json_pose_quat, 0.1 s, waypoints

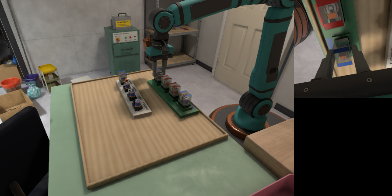R 677 83 912, 0 0 -100, 95 30 0, 35. Camera 816 833 1263, -9 -84 -54, -99 11 0
{"arm": {"position": [0.677, 0.083, 0.912], "rotation": [0.001, 0.593, 0.805, -0.001], "gripper": 0.035}}

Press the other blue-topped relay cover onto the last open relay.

{"arm": {"position": [0.677, 0.084, 0.909], "rotation": [0.002, 0.588, 0.809, -0.001], "gripper": 0.055}}
